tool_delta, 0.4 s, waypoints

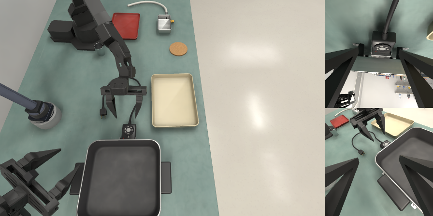R -241 474 92, 46 53 72, 80 12 -59, 66. L -124 583 274, -1 72 -70, 100 3 2, 66. Camera 664, 1 89 46, 100 -1 0

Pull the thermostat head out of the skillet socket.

R500500500500500500500 L498506565500493503500
